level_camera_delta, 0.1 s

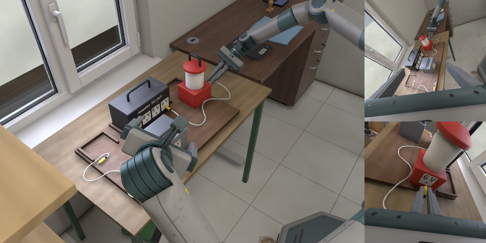R 111 922 1233, -70 59 -41, -67 -33 66, 11. L -51 559 540, 5 53 85, 89 36 -28, 128. Base. Camera 1741, -1 69 72, 100 2 0

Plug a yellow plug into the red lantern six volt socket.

R497500495521504504490 L500500500500500500500 B500500500
